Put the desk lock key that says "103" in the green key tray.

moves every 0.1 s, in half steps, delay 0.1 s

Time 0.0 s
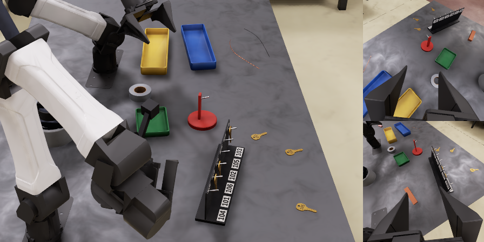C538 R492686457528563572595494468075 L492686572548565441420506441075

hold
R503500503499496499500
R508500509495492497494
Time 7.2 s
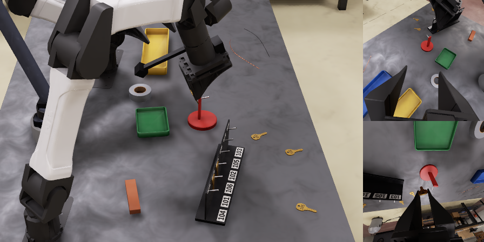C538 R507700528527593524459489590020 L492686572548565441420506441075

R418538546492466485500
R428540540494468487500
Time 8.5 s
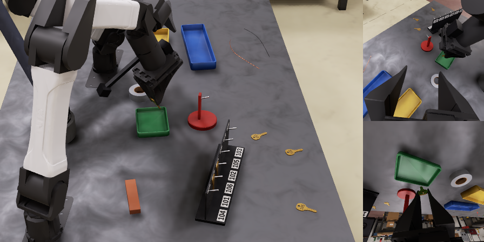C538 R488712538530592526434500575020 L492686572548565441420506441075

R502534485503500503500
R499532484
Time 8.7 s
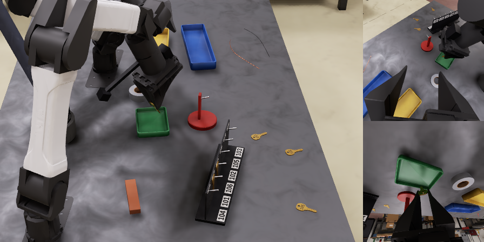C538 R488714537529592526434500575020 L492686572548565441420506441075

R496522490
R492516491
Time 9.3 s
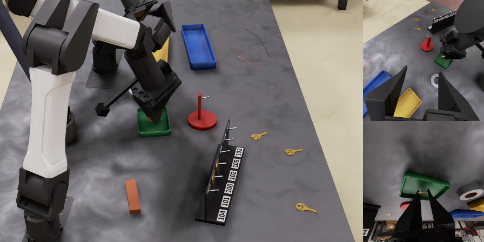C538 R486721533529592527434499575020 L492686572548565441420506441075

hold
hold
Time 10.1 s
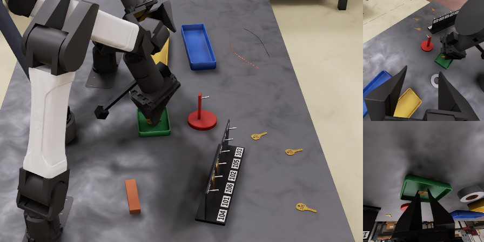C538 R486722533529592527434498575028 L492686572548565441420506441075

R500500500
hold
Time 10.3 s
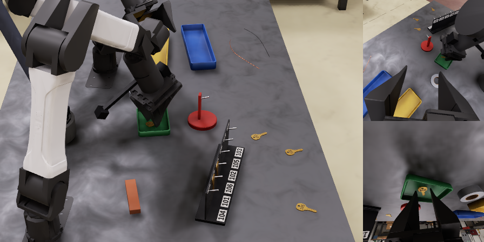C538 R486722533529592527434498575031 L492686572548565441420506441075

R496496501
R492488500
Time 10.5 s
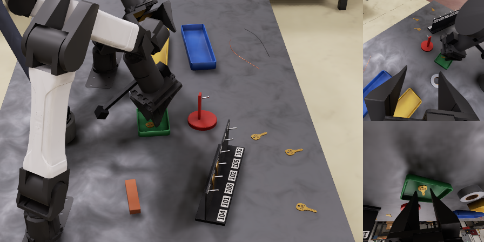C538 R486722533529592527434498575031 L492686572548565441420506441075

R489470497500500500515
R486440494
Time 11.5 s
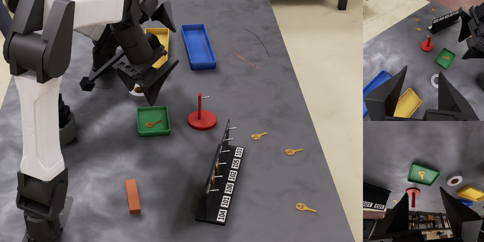C538 R481701528528592526434498575075 L492686572548565441420506441075

hold
hold
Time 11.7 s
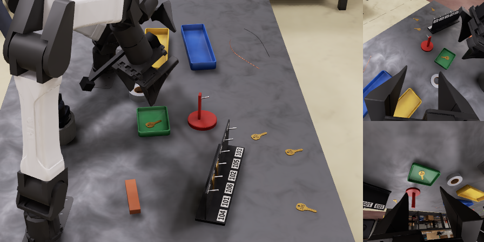C538 R481701528528592526434499575075 L492686572548565441420506441075

hold
hold
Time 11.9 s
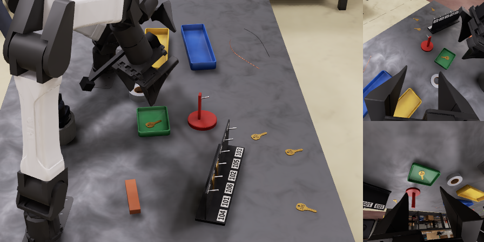C538 R481701529528592526434499575075 L492686572548565441420506441075

hold
hold
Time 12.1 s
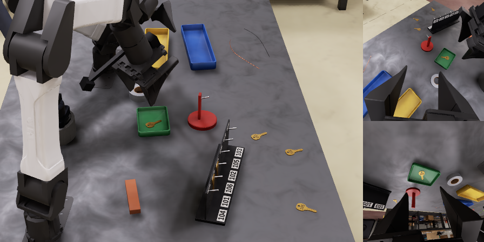C538 R481701529528592526434499575075 L492686572548565441420506441075

hold
hold
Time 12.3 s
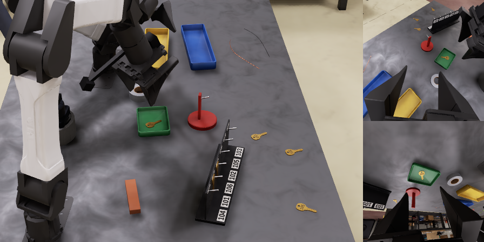C538 R481701529528592526434499575075 L492686572548565441420506441075

done
